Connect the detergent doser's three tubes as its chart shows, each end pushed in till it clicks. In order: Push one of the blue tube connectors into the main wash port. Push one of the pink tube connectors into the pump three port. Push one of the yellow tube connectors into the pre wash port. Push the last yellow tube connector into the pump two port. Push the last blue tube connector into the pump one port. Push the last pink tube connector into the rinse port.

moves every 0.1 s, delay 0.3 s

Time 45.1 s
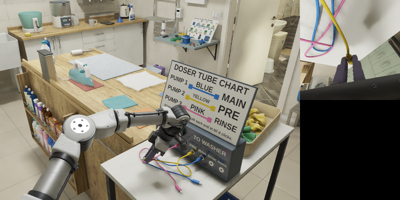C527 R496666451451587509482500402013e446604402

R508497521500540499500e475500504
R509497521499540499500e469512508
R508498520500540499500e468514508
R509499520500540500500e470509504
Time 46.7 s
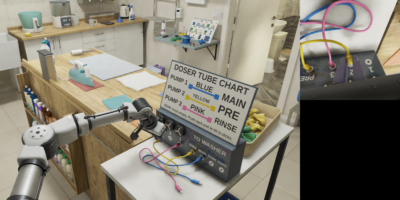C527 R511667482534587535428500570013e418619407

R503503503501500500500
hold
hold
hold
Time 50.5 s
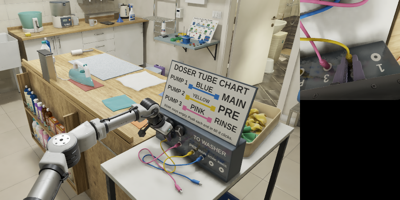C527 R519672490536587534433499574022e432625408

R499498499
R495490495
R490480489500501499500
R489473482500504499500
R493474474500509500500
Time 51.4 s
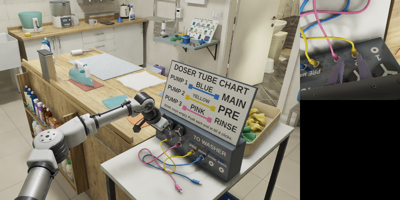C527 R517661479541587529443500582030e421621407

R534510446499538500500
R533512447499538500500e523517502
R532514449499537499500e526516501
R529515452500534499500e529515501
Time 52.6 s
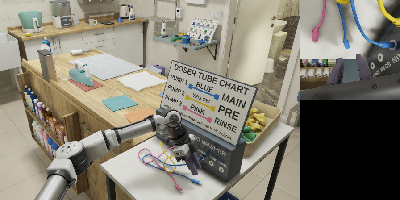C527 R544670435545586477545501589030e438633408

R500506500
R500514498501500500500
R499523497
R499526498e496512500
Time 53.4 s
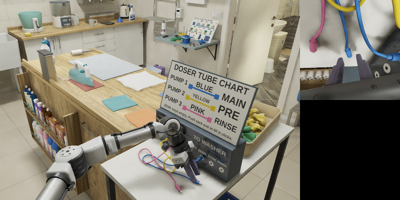C527 R544680434545586477545500589030e436638408

hold
R500500500500500501470
hold
hold
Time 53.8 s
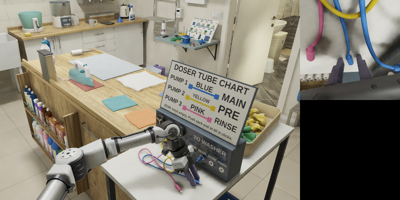C527 R544683434545586477545500589030e436640408

hold
hold
hold
hold
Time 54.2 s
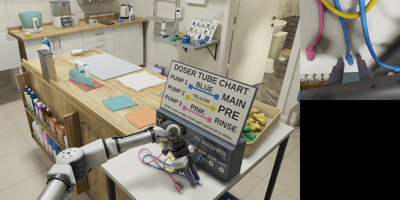C527 R544683434544587477545500589014e436639408

hold
R500486500
R499471501
R495458507500496500500e496478501
R489457515500491500500e491476501
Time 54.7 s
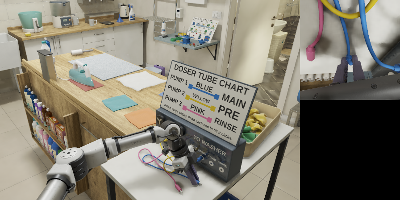C527 R544682434544587477545500589013e436639408

R480462529500483500500e480477500
R471471539500477500500e474481500
R466479546500473500500e471485499
R464482548500472500500e473485498
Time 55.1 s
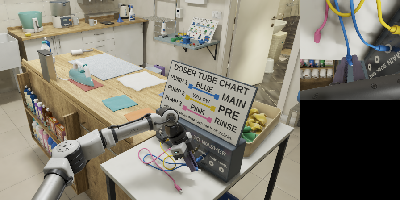C527 R540665440547587483534500594013e433630408

R463487549500471500500
R462494550501470500500
R463502550501470500500e481495498
R462509550500470500500e483495497
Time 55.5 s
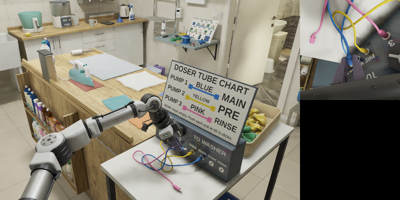C527 R525658459550587502496500600013e422624407

R462514549500471500500e488496498
R463518548500472500500
R473521544500476500500
R485524538500482500500
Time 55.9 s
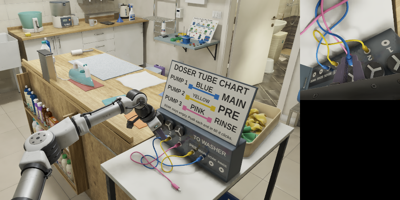C527 R509660479545586522455500589013e415622407

R500522527501490501500
R509519517
R509510508
R504505503500500500500
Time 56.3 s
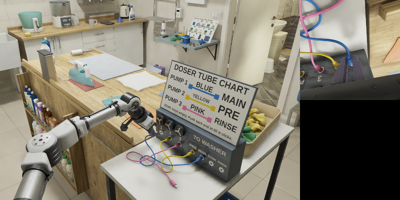C527 R502669494538587533434500575013e419626407

hold
hold
hold
hold
hold
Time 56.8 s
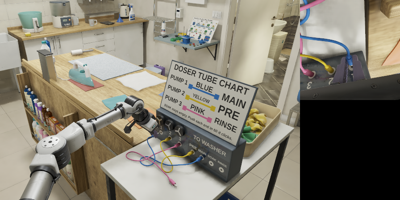C527 R504672496537587534433500574013e423627408

hold
R502500501
R503500502
R504501503
R504501504
R505501503
R504500503
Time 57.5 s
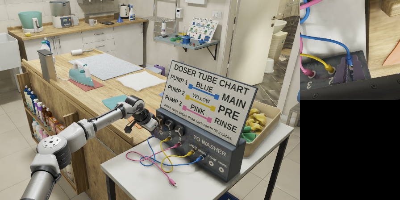C527 R505672497537587534433500574013e425628408

R503500503
R504500504
R504500504
R504500504
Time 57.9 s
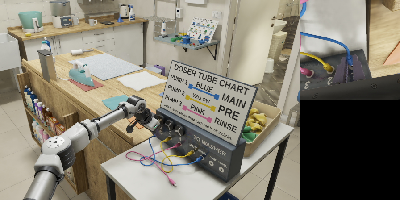C527 R506672498537587533433500574013e428628408

R504500504
R505500504
R505500504
R506500505
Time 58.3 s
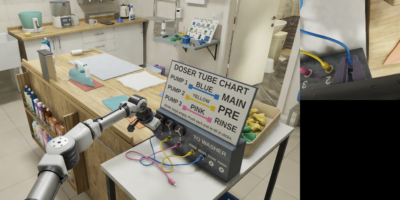C527 R508672499537587533433500575013e432628408

R506500506
R506500506
R506500505
R507500506
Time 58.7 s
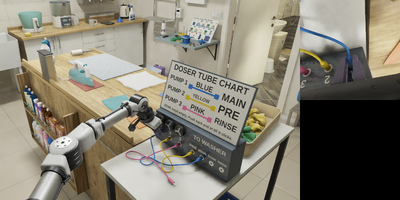C527 R509672500536587533433500575013e435628408

R501501501501500499500
hold
hold
R501500501
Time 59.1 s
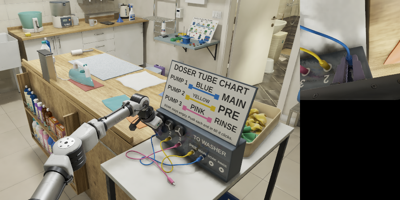C527 R509672500536588532433500574013e436628408

hold
hold
R500500500500500500500
hold
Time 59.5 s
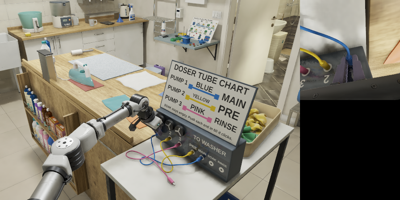C527 R509672500537587533433500574013e434628408

hold
hold
R500500500500500500517
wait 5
R499498499
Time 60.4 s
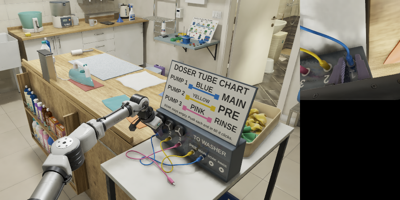C527 R509672500537587533433500574030e434628408

R495490496501500499500
R490481491
R487475485501502500500
R489476478500507501500
R497482468499519501500
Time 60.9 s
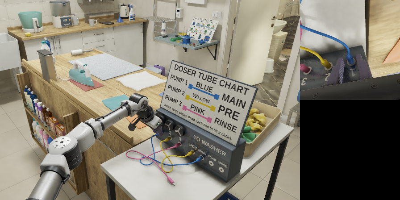C527 R507669499537586534433500574030e429627408

R505490459499529501500e481500499
R512498455499535501500e488504499
R514502455499537502500e496507499
R515505455499538502500e504509501
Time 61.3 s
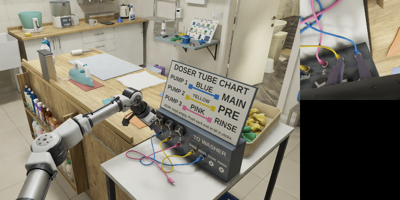C527 R505661487543587524451499587030e419625407

R515506454499538502500e507508501
R514507455500538502500
R513508455500538502500
R512510455500538502500
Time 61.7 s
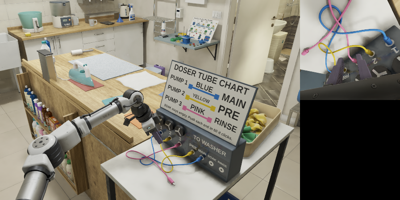C527 R511662469547588500501499600030e419627407

R511511457500537502500
R511511458501536501500
R510512460501534501500
R508509468501528501500
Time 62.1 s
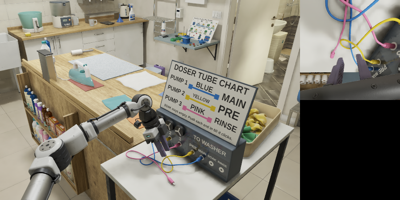C527 R516666451538590478551499586030e424631408

R505507478500519501500
R502504490500510501500e505494500
hold
R500499500
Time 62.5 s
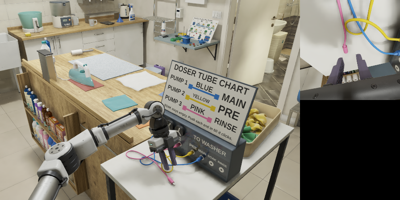C527 R520670438526590466580499560030e430635408

hold
hold
R500505498498499499500
R500514495495499497500
R499522493494500496500
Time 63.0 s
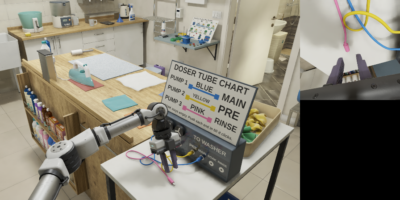C527 R520670437525591466582499557030e431633408

R499525494495500497500
R500523496
R500519499e497508499
R500512500
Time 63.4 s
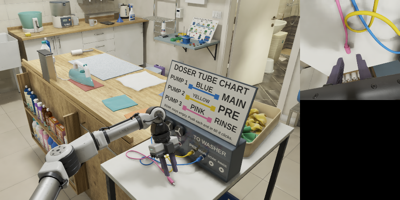C527 R520676435528587460582500558030e429640408

hold
hold
R500500500500500500470
hold
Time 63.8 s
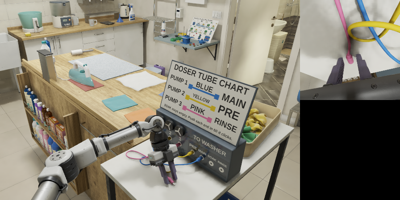C527 R520683434529587459581500558030e428642408

hold
hold
hold
hold
hold
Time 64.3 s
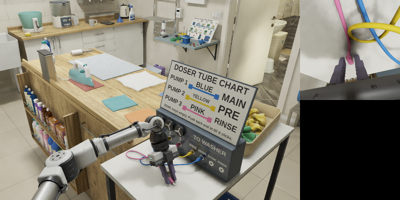C527 R520683434529587459581500558013e428642408

hold
R500487500
R501473500500499500500
R507461499500491500500
R514461497500482500500e495481501
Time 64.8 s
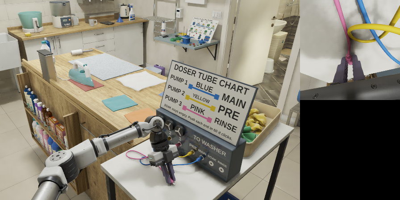C527 R520682434529587459581500558012e428641408

R523469495500473500500e491484500
R528480494499466499500e489487500
R531490494499462499500
R530493495500461499500
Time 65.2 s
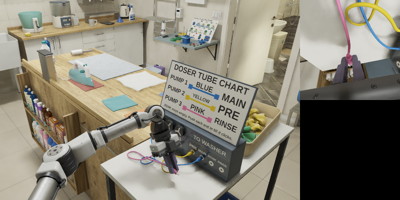C527 R525667434537587467567500574012e427634408

R530495495500461500500e498483499
R529497496500461500500
R528500496500461500500
R528502495500461500500
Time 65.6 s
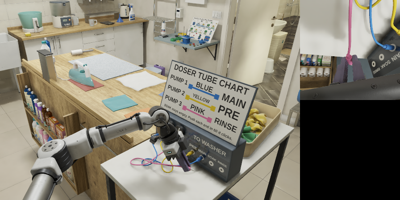C527 R537664432549587490519500598012e424629408

R527504495500461500500e527476497
R526506496500461500500e533476495
R526511501500466500500e538483494
R527516506500473500500
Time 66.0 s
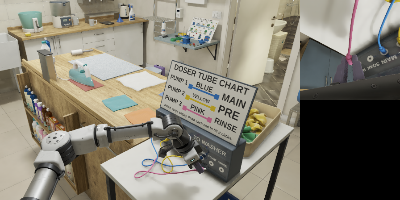C527 R549664430547587517466500594012e432621407

R522518510500484500500
R516516510
R507510507
R503503503
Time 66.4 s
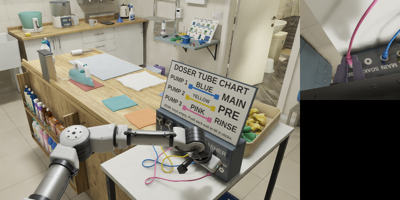C527 R559669432537587533434500575012e447617405

hold
hold
hold
hold
hold
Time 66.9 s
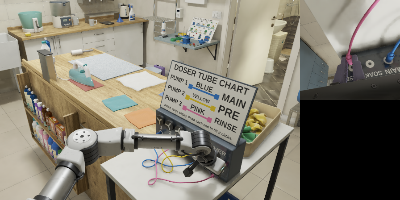C527 R561672434537587534433500574012e449619405

R501500500500500499500
R503500501501499498500
R504500502502499498500
R505500503
R504500503501500499500
R504500503
R504500503
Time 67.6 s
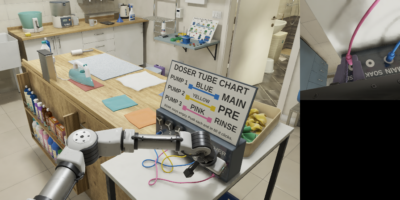C527 R562672434539585535433500574012e449620405

R505500504
R505500504
R504500503
R504500503
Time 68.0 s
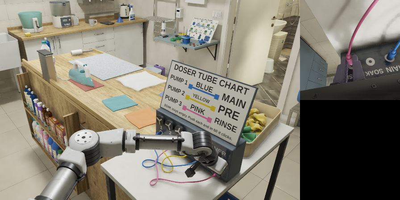C527 R564672435539585536433500574012e451620405

R504500504
R505500505
R505500504
R506500505501500499500
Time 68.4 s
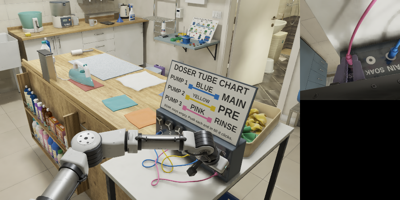C527 R565672437539585536433500574012e452621404

R506500505
R506500505e505499499
R506500505e503497498
R507500506e503498498
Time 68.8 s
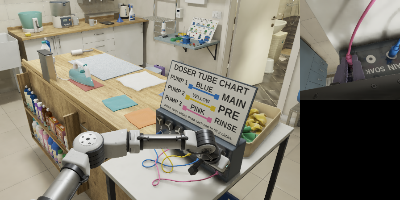C527 R566672438539585536433500574012e454621404

R501501501500500500500e498500500
R501501501501500499500e496500501
Re498501501
hold
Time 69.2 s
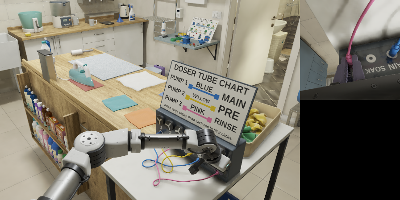C527 R567672438538586535433500574012e455620404

hold
hold
R500500500500500500500
hold
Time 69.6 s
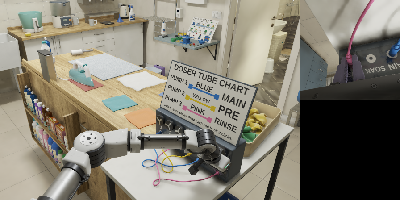C527 R567672438538585535433500574012e454621404

hold
hold
R500501500500500500518
hold
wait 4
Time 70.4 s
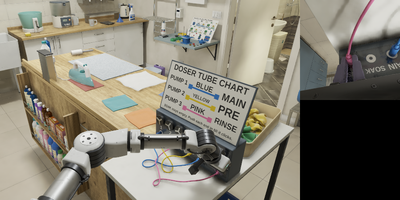C527 R567672438539585535433500574016e454621404

R500499500
R497493498501500499500
R493485494
R487477491
R483474489500500500506
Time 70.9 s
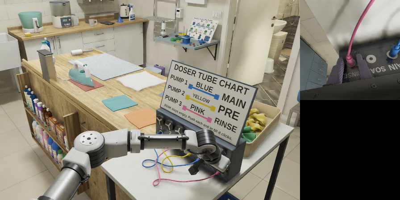C527 R566672438538585535433500574030e453620404

R476474494e476483502
R470474500499500500514e471483502
R462476508499500501500e465486502
R458478514499500501520e462489501
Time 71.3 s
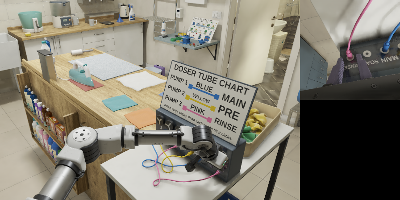C527 R561663434540584536433500574030e446615405

R456480518499500501500e461491500
R456480519499501501508e461494499
R457480518e463493497
R458481517499500501504
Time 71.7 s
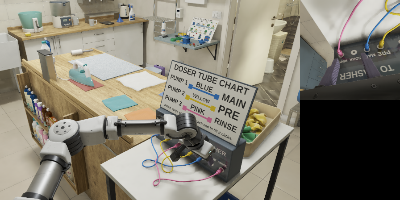C527 R546653438539585536433500574053e431610405

R465483514
R474488511
R485494507
R494498503
